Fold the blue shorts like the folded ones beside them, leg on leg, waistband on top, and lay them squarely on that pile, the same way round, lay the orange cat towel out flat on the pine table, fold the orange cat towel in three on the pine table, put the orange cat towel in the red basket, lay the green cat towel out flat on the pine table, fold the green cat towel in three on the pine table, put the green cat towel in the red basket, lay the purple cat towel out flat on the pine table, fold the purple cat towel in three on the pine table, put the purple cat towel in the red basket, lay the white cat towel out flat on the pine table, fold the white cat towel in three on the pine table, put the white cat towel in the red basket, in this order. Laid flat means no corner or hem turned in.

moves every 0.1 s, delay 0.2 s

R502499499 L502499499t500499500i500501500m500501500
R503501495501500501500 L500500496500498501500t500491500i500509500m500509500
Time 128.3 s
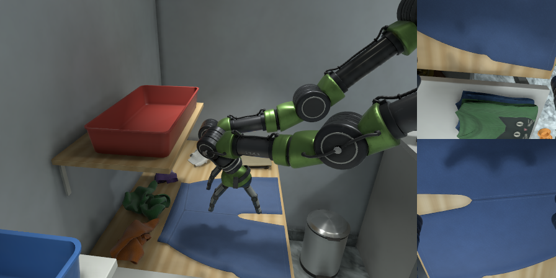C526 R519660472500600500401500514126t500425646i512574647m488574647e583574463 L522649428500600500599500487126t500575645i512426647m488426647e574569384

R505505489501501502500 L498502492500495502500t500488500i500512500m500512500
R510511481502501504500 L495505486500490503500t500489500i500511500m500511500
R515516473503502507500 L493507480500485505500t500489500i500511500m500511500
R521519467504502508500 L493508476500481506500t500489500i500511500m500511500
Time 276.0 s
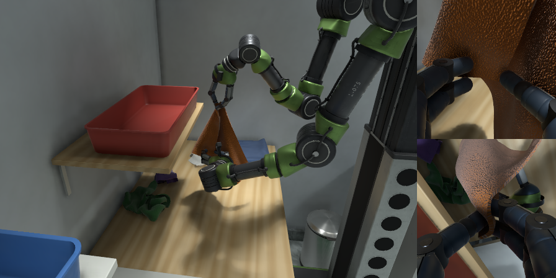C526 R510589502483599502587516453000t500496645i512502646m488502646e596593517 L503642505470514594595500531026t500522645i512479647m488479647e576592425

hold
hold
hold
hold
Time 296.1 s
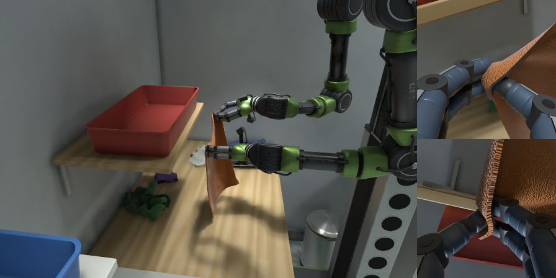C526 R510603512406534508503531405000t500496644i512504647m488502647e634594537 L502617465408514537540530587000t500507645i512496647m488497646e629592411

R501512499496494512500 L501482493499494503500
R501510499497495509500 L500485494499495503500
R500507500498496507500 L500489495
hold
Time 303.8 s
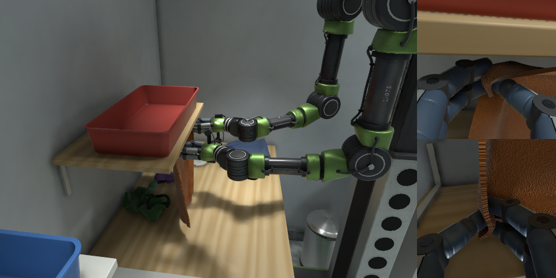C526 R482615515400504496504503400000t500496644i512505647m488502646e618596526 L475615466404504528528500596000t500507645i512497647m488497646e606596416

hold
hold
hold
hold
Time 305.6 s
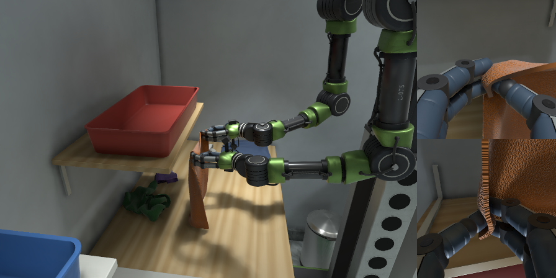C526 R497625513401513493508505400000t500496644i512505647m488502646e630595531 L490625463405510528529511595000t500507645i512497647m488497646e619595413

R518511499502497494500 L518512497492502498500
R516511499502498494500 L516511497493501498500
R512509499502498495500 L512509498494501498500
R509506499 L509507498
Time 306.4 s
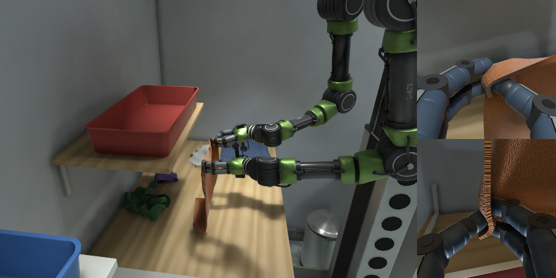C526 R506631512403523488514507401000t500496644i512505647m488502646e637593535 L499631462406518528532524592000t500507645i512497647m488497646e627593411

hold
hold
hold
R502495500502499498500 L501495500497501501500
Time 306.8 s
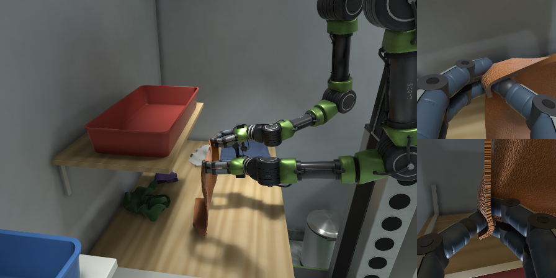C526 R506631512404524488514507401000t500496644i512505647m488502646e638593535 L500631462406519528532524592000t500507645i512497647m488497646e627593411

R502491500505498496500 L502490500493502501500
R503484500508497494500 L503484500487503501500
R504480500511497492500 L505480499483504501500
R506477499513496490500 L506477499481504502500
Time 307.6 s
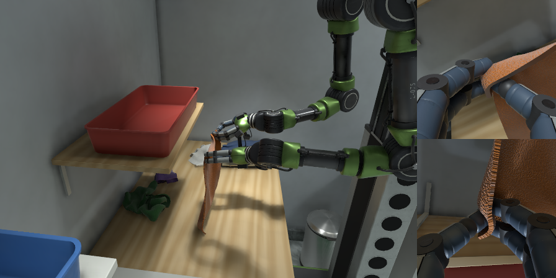C526 R508623511409540488522522405000t500496644i512505647m488502646e641593537 L502622462407524528537549579000t500506645i512497647m488497646e629592409

R509483498513496489500 L509483498479505502500
R509484498513495489500 L510485498479505501500t500469479
R510485499512494489500 L511486498480505501500
R511486499511493489500 L511487497480506501500
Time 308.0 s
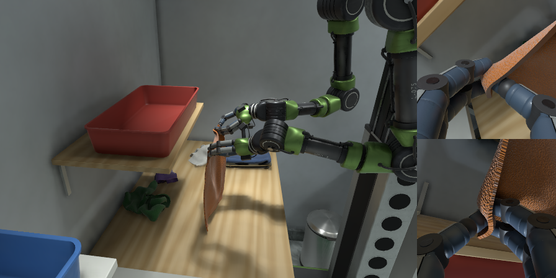C526 R511617511415552491530533411000t500496644i512504647m488502646e642592538 L505616461408529528540567562000t500506645i512497647m488497646e630592407

R512487498511493488500 L513488497480507501500
R513488498510492487500 L514488497480508501500
R514489498510492487500 L515489497480508501500
R516490498509492487500 L516490497480508501500
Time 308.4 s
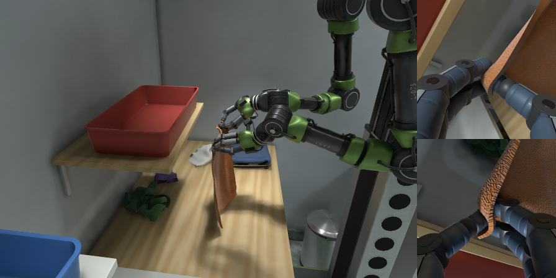C526 R515612510424564492542540419000t500496644i512504647m488502646e642592538 L508612461410535527543580541000t500506645i512497647m488497646e629592405

R517490498509492487500 L517490497480508501500
R518491497509491487500 L518491496480508500500
R519492497509491487500m500476485 L518492496480507500500
R519493498509492488500 L518494497482507500500
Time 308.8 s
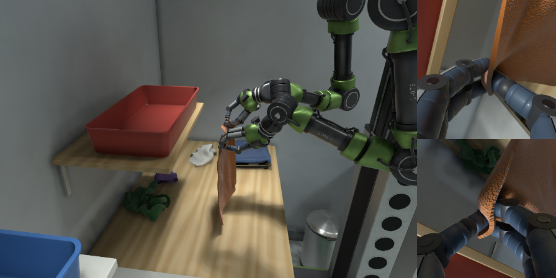C526 R521609509437577493557541429000t500496644i512504647m488501646e642592538 L515609460413541527546588514000t500506645i512497647m488497646e628591402

R517495498508493490500 L517495497484506501500
R514497499507495492500 L514498497487505501500
R511498499505496494500 L510498498490504500500
R507499500503498496500 L506499498494502500500
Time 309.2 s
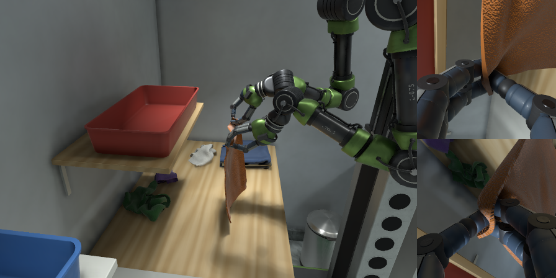C526 R526607508446584495567539437000t500496644i512504647m488501646e642592539 L520607459414545525546589495000t500506645i512497648m488497646e627591400

hold
hold
L501501499
hold
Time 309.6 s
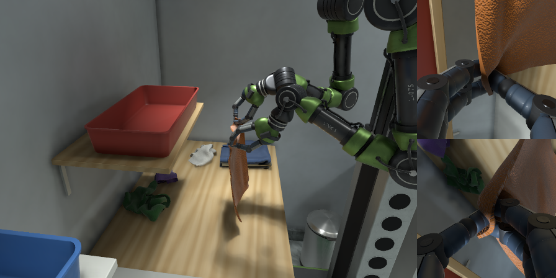C526 R529607508450586496571538440000t500496644i512504647m488501646e641592539 L522607459415547524545588488000t500506645i512497648m488497646e627591398

hold
hold
hold
hold
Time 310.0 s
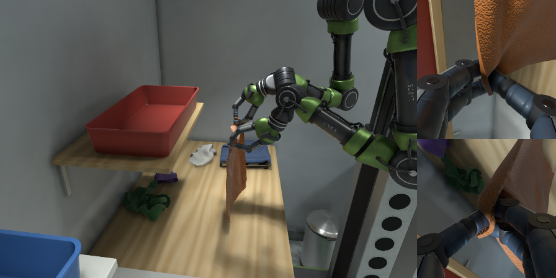C526 R529607508450586496571538440000t500496644i512504647m488501646e641592539 L522607459415547524545588488000t500506645i512497648m488497646e627591398

hold
hold
hold
hold
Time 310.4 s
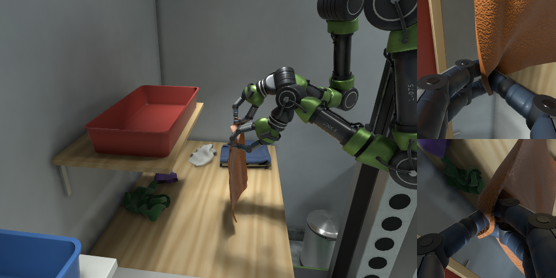C526 R529607508450586496571538440000t500496644i512504647m488501646e641592539 L522607459415547524545588488000t500506645i512497648m488497646e627591398

hold
hold
hold
hold
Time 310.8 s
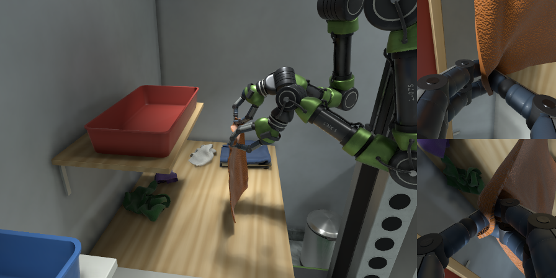C526 R529607508450586496571538440000t500496644i512504647m488501646e641592539 L522607459415547524545588488000t500506645i512497648m488497646e627591398

hold
hold
hold
hold
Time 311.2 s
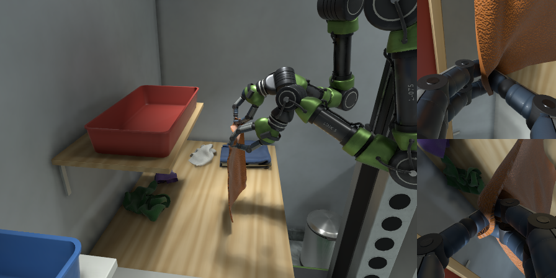C526 R529607508450586496571538440000t500496644i512504647m488501646e641592539 L522607459415547524545588488000t500506645i512497648m488497646e627591398

hold
hold
hold
R500500502501500502500
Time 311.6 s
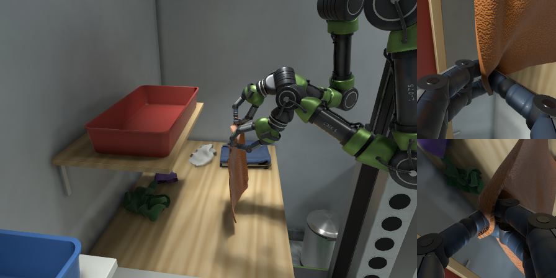C526 R529607508450586496571538440000t500496644i512504647m488501646e641592539 L522607459415547524545588488000t500506645i512497648m488497646e627591398

R500500501500501505500
R501500501500501509500
R501501501499501512500 L501501500
R501501501499501514500
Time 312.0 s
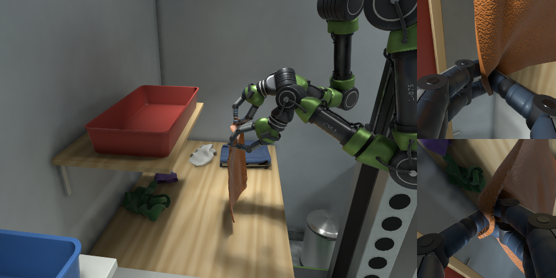C526 R528607508447585496569540440000t500496644i512504647m488501646e642592540 L522607459415547524545588488000t500506645i512497648m488497646e627591398

R500501500499501515500
R500501500499501515500 L501500501
R500501499499501515500
R500501499499501515500
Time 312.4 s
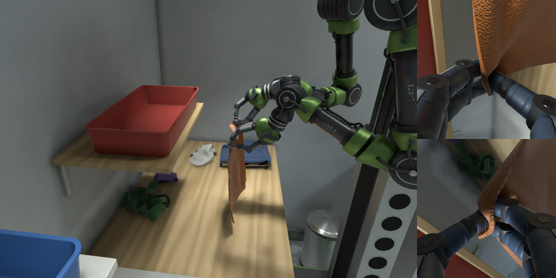C526 R528607508435576495562549439000t500496644i512504647m488501646e647589544 L522607459415547524545588488000t500506645i512497648m488497646e627591398

R500501499499501515500 L500501500
R499501499499501514500t500529480 L500501501500501500500
R500501499499501513500 L501501501
R500501499499500510500
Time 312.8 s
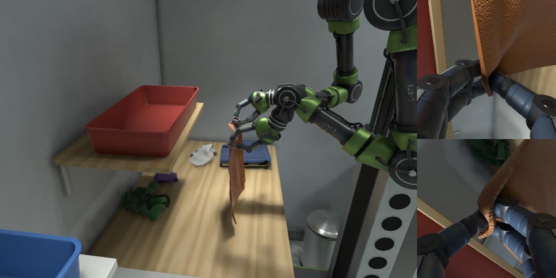C526 R528607508423563495552558437000t500496644i512504647m488501646e650587549 L522607459415547524545588488000t500506645i512497648m488497646e626591398

R500500499499500508500
hold
hold
hold
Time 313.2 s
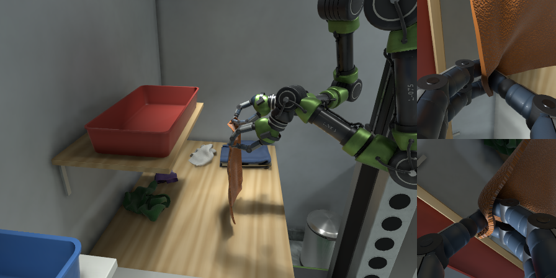C526 R527607507416554495544563436000t500496644i512504647m488502646e650586551 L522607460415547525545588487000t500506645i512497648m488497646e626591398

hold
hold
L500500500499500500500
R500501500
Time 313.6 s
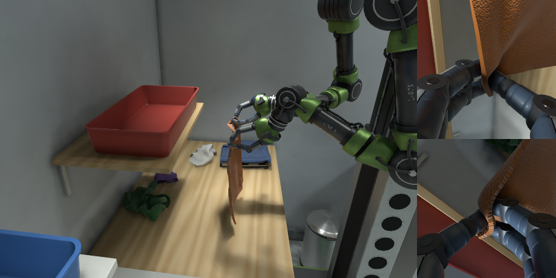C526 R527607507416553495544563436000t500496644i512504647m488502646e650586552 L522607460415547525545588487000t500506645i512497648m488497646e626591398

hold
hold
hold
R500499500
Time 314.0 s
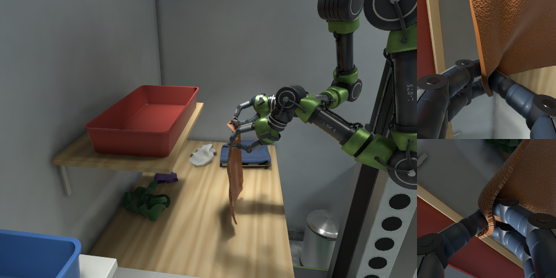C526 R527607507416553495544563436000t500496644i512504647m488502646e650586551 L522607460415547524545588487000t500506645i512497648m488497646e626591398

hold
hold
hold
hold
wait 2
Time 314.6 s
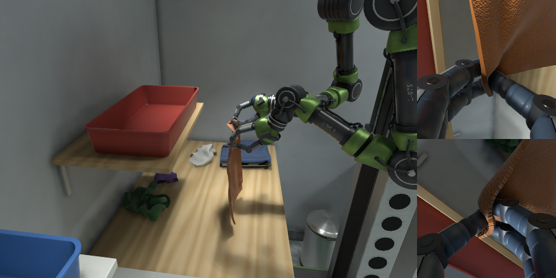C526 R527607507416553495544563436000t500496644i512504647m488502646e650586551 L522607460415547524545588487000t500506645i512497648m488497646e626591398

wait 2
R479497502 L478496503
R458495505 L454494507
R440502508500499501500 L436502509501500500500
R438513509 L435513509
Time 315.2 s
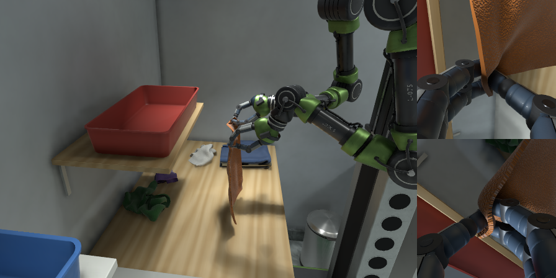C526 R526607507416553495544563436000t500496644i512504647m488502646e650587550 L521607460415547524545588487000t500506645i512497648m488497646e625592399

R454518507 L453518506
R477520504 L476520503
R498532501 L498533500
R511548499 L511549498
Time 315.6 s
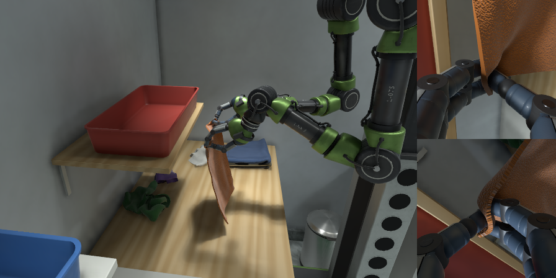C526 R506610510415553494544563436000t500496644i512504647m488502646e641593536 L500610463415547525545588488000t500506645i512497648m488497646e611596412

R517562497 L518562497
R521566496 L521565497
R532559495 L533558495
R545548493500500499500 L546549493
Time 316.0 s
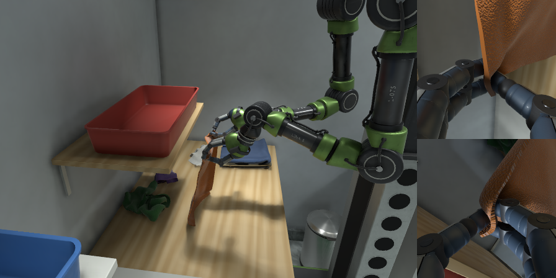C526 R507624510415553494544563436000t500496644i512504647m488502646e640593536 L500625463415547524545588488000t500506645i512497648m488497646e614595410

R556540492498499496500 L557541491500501497500
R559537492496498492500 L560538490500500495500
R552544494495497489500 L553544492501500493500
R543552495494497487500 L544552493501500492500
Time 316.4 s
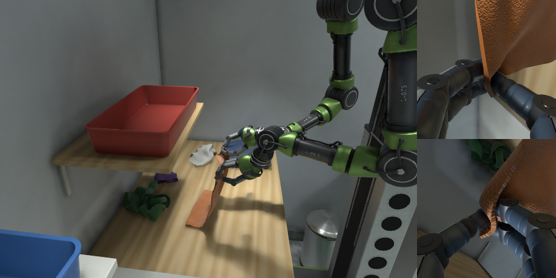C526 R522644507416555493545561436000t500496644i512504647m488502646e644590545 L516645461416548524547588488000t500506645i512497648m488497646e627591399

R538552495494497487500 L538552494501500492500
R537547494495498486500 L538547494500500492500
R538542494495498486500 L539543493500500491500
R540541494496498486500 L541541493500500491500
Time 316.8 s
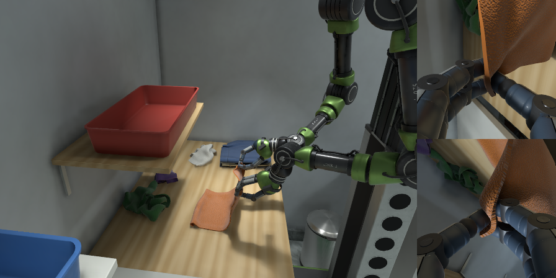C526 R537659506424564487554552434000t500496644i512504647m488502646e645589550 L530659459420554525553584489000t500506645i512497648m488497646e629590395

R541540494496498487500 L541540493501500492500
R541540494497499487500 L542540494501499492500
R540539494498499486500 L541540494501499492500
R539540494498499486500 L541540494500499492500
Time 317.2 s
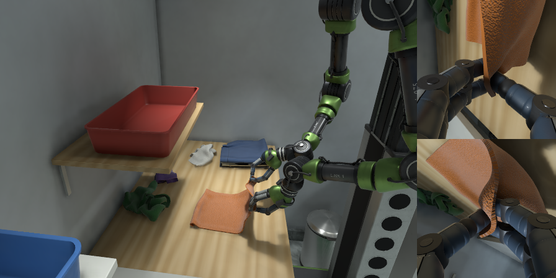C526 R550674504435574483563539433000t500496644i512504647m488502646e641588555 L544674457425561524561579489000t500506645i512497648m488497646e629588389

R539540494499499486500 L540540493500500492500
R539539494499499486500 L540539494500500491500
R535534495500500486500 L535534494500499491500
R528527495501500487500 L528527496500499492500
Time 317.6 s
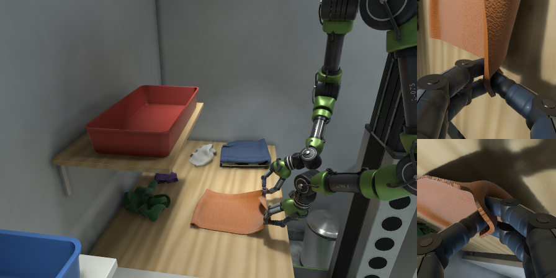C526 R564688502447583480568528432000t500496644i512504647m488501646e632589559 L558688455430568524568573491000t500506645i512497648m488497646e624588385

R518517497501500491500 L518516497
L509508498500500497500
hold
L501500500
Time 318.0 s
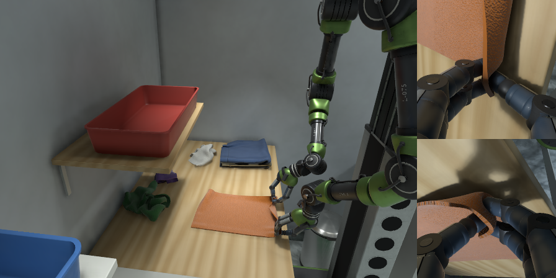C526 R574698500459589481572518433000t500496644i512504647m488501646e626590558 L568698453436573523574567492000t500506645i512497648m488497646e618589383

R500500500500500499500 L501500500500500499500
hold
hold
hold
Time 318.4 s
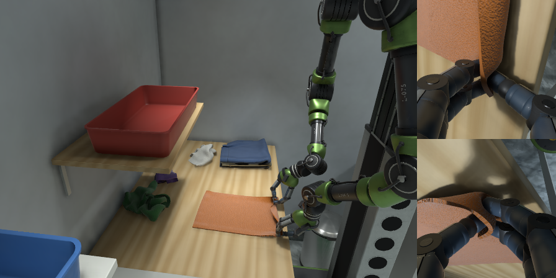C526 R575699500461590481572517433000t500496644i512504647m488501646e626590558 L569699453437574523575566491000t500506645i512497648m488497646e618589383

hold
hold
L500500501
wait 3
Ri500475485 Lt500470480i500527483
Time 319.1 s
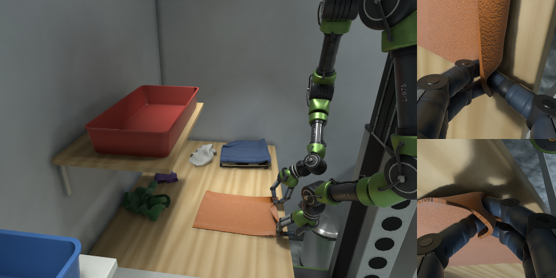C526 R575699500461590481572517433000t500496644i512504647m488501646e626590558 L569699453437574523575566492000t500506645i512497648m488497646e618589384

Rt500519487i500484490m500486491 Lt500480487i500517489m500514491
Rt500498497i500504497m500506498 Lt500501497i500496497m500495498
Rt500482501i500517500m500517500 Lt500516501i500484499m500482501
Rt500479502i500519501m500521501 Lt500520502i500481500m500480501
Rt500478503i500518501m500523502 Lt500519502i500482500m500482501
Rt500490501i500508500m500512501 Lt500508500i500491500m500492500
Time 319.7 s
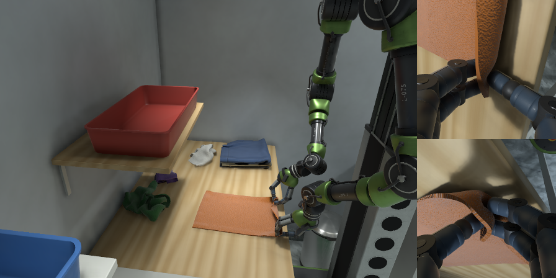C526 R575699500461590481572517433006t500488644i512513646m488509645e626590558 L569699453437574523575566491008t500513644i512489646m488487646e618589384

Rt500498500i500502500m500504500 Lt500503500i500497500m500498500
Rt500502500i500498500m500499500 Lt500502501m500501500
hold
Lm500501500
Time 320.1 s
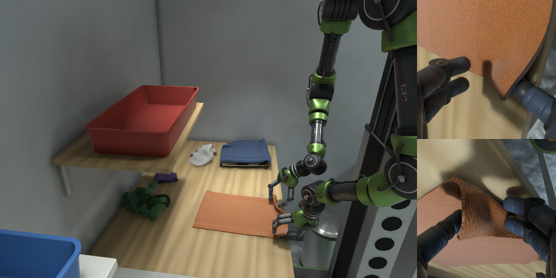C526 R575699500461590481572517433033t500474645i512524646m488525646e626590558 L569699453437574523575566492030t500523644i512476646m488476646e618589384

R501501499t500501500 L501500500500500499500t500503501
R503502499500500499500t500507498i500495499m500495499 L502500499499500498500
R505502500501500497500t500501500i500500501m500499500 L504500499498500496500t500504501
R507502500502500495500t500499500i500501500 L506501499498500495500t500504502
R509501501503500493500m500502501 L507501499497500493500
R510501501503500493500i500501500 L509501499497500492500
